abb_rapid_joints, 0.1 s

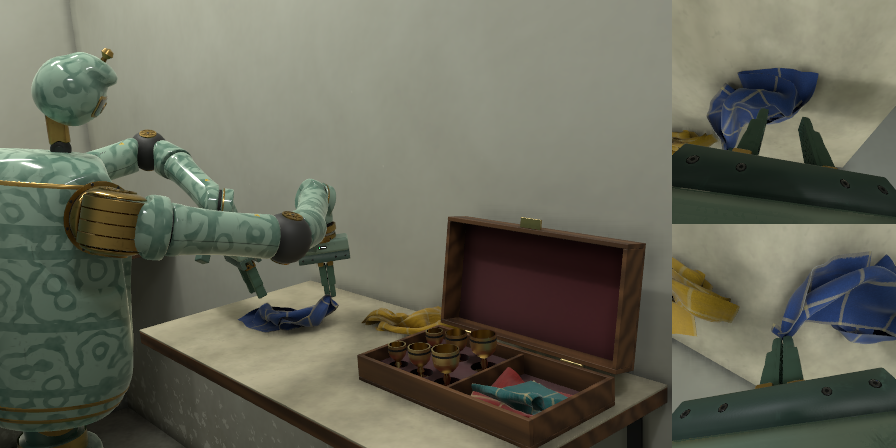R joints 84 11 -73 64 103 -114 33, 610 -77 64, 7 -2 -100, -80 59 -7, 1. L joints 112 16 -113 109 96 -78 111, 484 23 79, 31 -5 -95, 16 99 0, 40. Torso joints 262. Base. Camera -373 -1504 586, 57 80 -21, 80 -59 -8
T_ROB_R: MoveAbsJ [83.9,11.2,-72.6,64.4,102.7,-114.0,33.3], vmax, fine, tool0;
T_ROB_R: g_MoveTo 1.4;
T_ROB_L: MoveAbsJ [111.6,15.6,-113.4,108.8,96.0,-77.9,110.8], vmax, fine, tool0;
T_ROB_L: g_MoveTo 40.1;
Set_torso [262.1];
Set_base [0.0,0.0,0.0];

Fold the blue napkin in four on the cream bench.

T_ROB_R: g_MoveTo 0.0;
T_ROB_L: MoveAbsJ [110.8,15.2,-113.9,107.1,96.8,-77.8,111.8], vmax, fine, tool0;
T_ROB_L: g_MoveTo 37.1;
